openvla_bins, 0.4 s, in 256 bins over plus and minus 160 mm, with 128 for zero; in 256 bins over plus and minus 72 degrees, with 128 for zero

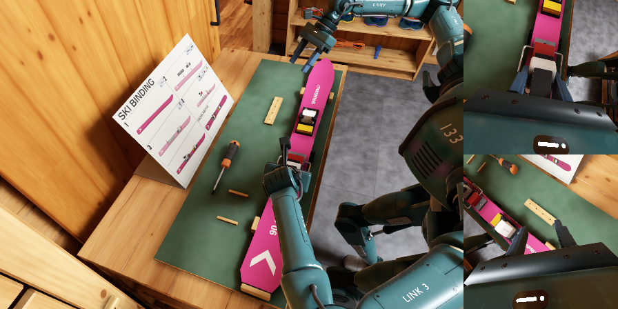R 226 -303 972, -51 75 42, -49 -66 57, 54. L 163 49 804, 29 -6 96, 93 23 -27, 46. Base. Camera 745, -7 -63 -77

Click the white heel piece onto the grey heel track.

128 128 128 128 128 128 126 127 121 119 129 128 128 83 128 128 128
